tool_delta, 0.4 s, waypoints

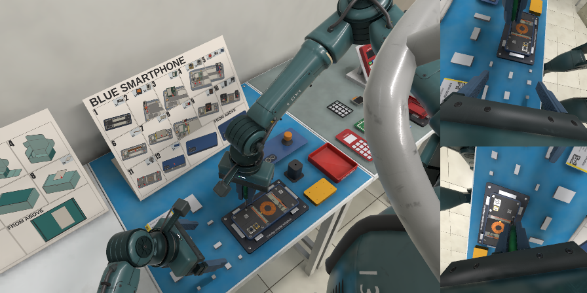R 20 637 408, 0 100 0, -92 0 39, 12. L -75 659 301, 52 76 38, 59 0 -81, 100. Base. Camera 1525, -5 75 66, 100 7 0

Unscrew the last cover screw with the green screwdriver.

R500499506500500523488 L500500500 B500500500
